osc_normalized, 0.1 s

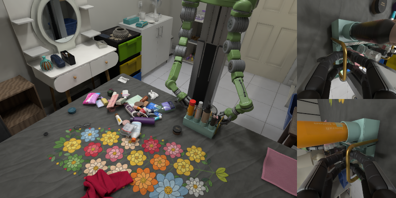R 419 110 128, -2 83 -55, 0 -55 -83, 0, tips 19 -3 145, 18 4 144, -18 5 145, -18 -4 145. L 412 361 127, 0 -49 -87, 2 -87 49, 0, tips 18 6 146, 18 -8 147, -18 -8 147, -18 6 146. Base. Camera 1622 544 1163, -64 -46 -62, -61 80 3

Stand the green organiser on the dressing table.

[-0.001, 0.006, 0.083, 0.013, -0.003, 0.005, 1.00, 0.000, 0.000, 0.000, 0.000, 0.000, 0.000, 0.000, 0.000, 0.000, 0.000, 0.000, 0.000, -0.003, 0.010, 0.086, 0.015, -0.008, 0.001, 1.00, 0.000, 0.000, 0.000, 0.000, 0.000, 0.000, 0.000, 0.000, 0.000, 0.000, 0.000, 0.000, 0.000, 0.000, 0.000]
